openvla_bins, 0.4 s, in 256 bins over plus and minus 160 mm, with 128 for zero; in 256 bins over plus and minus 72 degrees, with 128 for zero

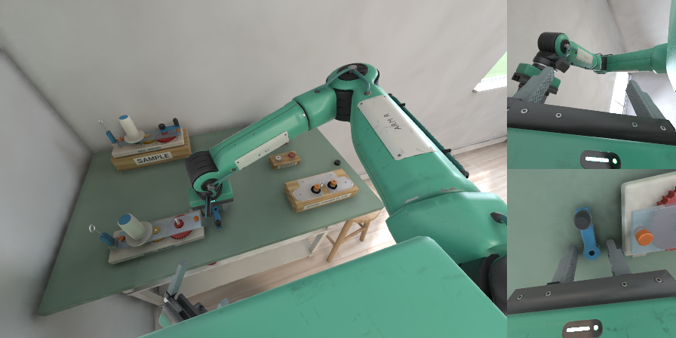R -117 127 599, -3 59 81, -96 21 -19, 44. L -107 238 390, 36 -93 -12, 80 37 -47, 110. Base. Head -17 48. Camera 546, 0 -67 -74

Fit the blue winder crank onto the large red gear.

128 128 128 129 128 128 9 128 128 128 128 128 128 255 128 128 128 128 128
